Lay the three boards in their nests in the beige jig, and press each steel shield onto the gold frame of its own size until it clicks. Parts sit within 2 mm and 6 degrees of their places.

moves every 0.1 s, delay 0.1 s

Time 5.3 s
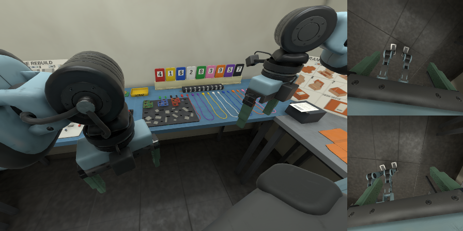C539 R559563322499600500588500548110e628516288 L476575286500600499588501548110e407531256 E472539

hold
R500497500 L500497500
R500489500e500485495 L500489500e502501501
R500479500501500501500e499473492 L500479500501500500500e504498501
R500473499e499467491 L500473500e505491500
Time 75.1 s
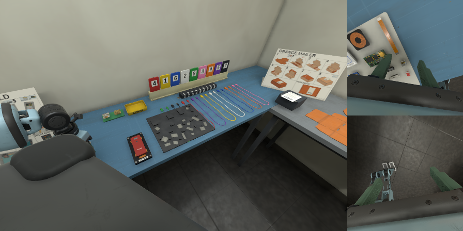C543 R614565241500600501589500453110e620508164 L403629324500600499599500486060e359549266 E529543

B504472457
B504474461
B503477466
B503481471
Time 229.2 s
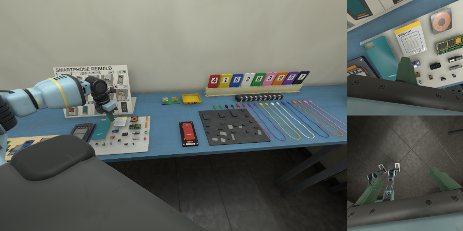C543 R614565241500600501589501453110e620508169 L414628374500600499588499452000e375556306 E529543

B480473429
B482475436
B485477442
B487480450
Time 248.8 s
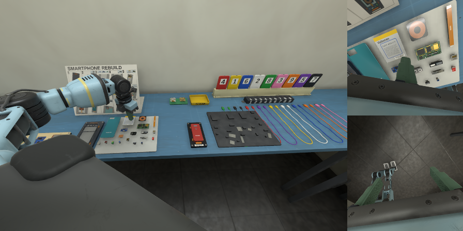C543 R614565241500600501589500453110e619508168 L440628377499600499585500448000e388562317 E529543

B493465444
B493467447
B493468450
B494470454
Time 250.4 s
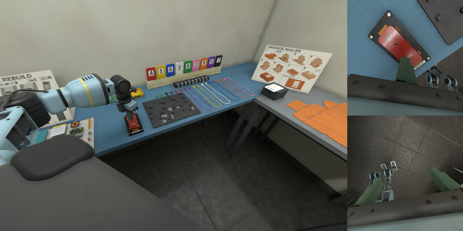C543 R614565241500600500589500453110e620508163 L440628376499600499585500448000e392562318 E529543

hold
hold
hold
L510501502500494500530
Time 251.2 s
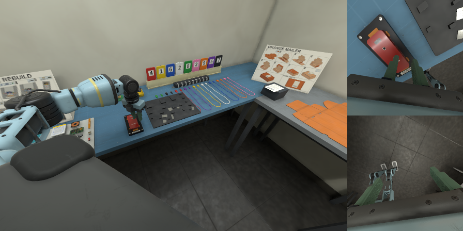C543 R614565241500600500589500453110e620508164 L451630379499600499593500464030e398564322 E529543

L550505510500486500500
L551506509500485500500
L550508508500485500500
L542510508501486500500e540505509
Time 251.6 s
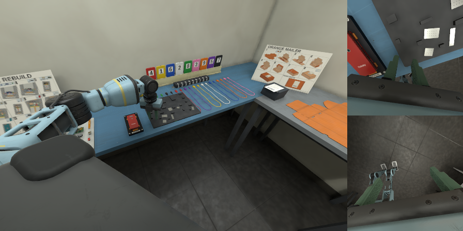C543 R614565241500600500589500453110e620508163 L473632383499600499599501485030e416569329 E529543

L531512506501486500500e531503505
L519510504501489500500
L511506502500493500500
L504504500
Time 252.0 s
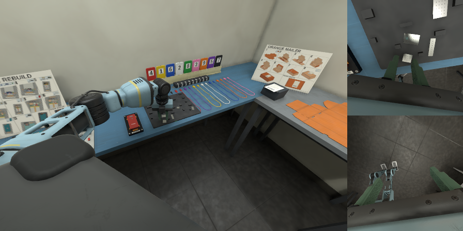C543 R614565241500600500589500453110e620508163 L485636385499600499600501503030e431571332 E529543

L501501500500499499500
hold
hold
hold
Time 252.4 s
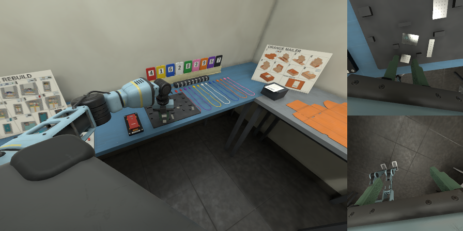C543 R614565241500600500589500453110e620508164 L486637385500600499600500505030e432571332 E529543

L501506500
L501511499
L501510499
L500506500501500500500
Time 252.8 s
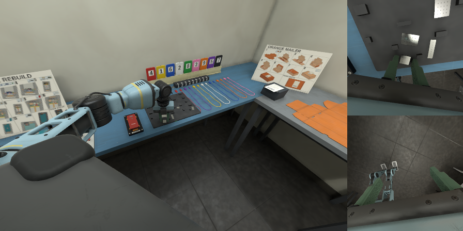C543 R614565241500600500589500453110e620508163 L486640385500600499600500505030e432572331 E529543

hold
hold
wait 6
L499501501
hold
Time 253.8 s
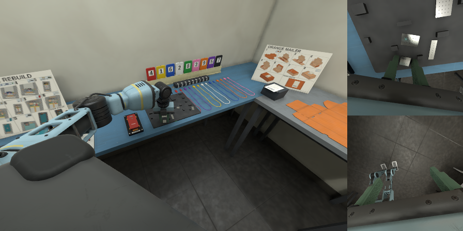C543 R614565241500600500589500453110e620508164 L486641385500600500600500505030e432573331 E529543

hold
hold
L500501500500500500489
hold
hold
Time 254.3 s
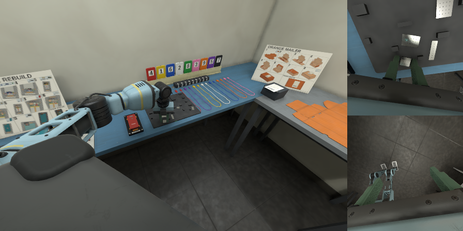C543 R614565241500600500589500453110e620508164 L486641385500600500600500505022e432573331 E529543

L501501500500501500496
L501497500
L500491500
L492484500500503499500
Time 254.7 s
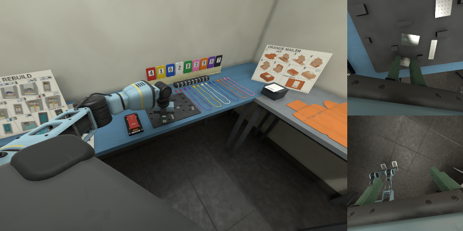C543 R614565241500600500589500453110e620508163 L486640385499600500600501504021e433573331 E529543

L480479500500510500500
L466480500500515500500
L455486500500517500500
L449491499499517500500
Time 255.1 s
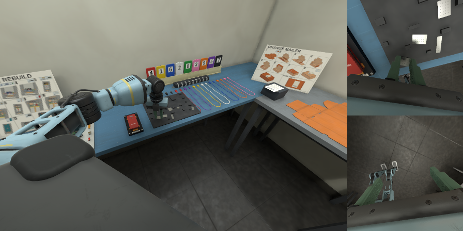C543 R614565241500600500589500453110e620508163 L475632385500600500599500488021e424569331 E529543

L449493499499517500500
L457494500500517501500e469490490
L467495500500517501500e478491493
L480497500500513500500e487494495
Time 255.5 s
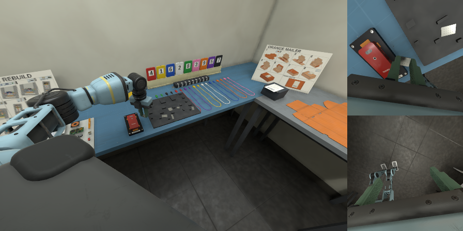C543 R614565241500600500589500453110e620508163 L455629385500600500593500463021e408566326 E529543

L492499500500506500500
L499500500
hold
hold
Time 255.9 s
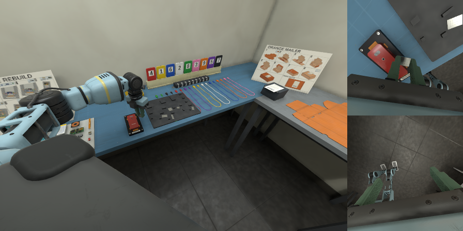C543 R615565241500600500589500453110e620508164 L452629385499600500589500455021e404565325 E529543

B500501502
B500504508
B501509517
B502514527
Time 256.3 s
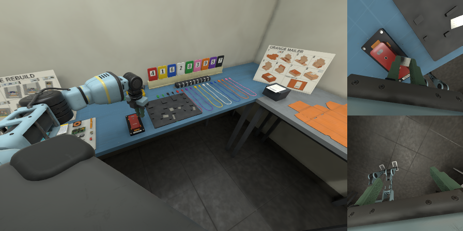C543 R614565241500600501589500454110e620508163 L452628385499600500589501455021e405565326 E529543

B502518536
B501522544
B501526551
B502529557
